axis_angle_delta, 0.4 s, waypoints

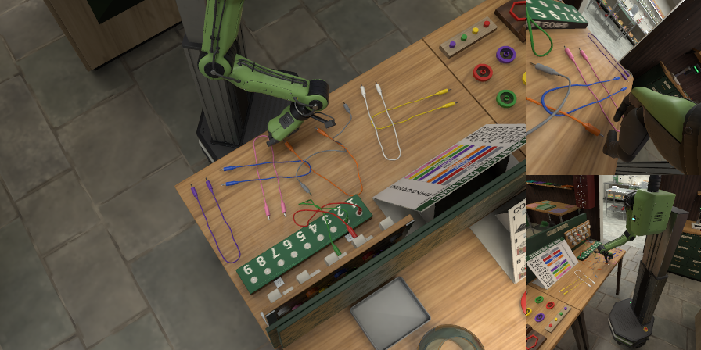R 174 -334 857, -13 15 -98, -73 -68 -1, 9, tips 18 29 106, 18 64 108, 6 43 74, -10 41 66. Base. Camera 362 -1070 2512, -12 34 -93, 98 20 -6

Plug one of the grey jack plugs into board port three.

position: 0.2 0.1 0.0; rotation: 0.44 0.70 -0.57 0.1; gripper: 0.9; thumb: 0.0 0.0 0.0; index: 0.0 0.0 0.0; middle: 0.0 0.1 -0.1; ring: 0.0 0.0 0.0
base: 1.2 0.1 11.4
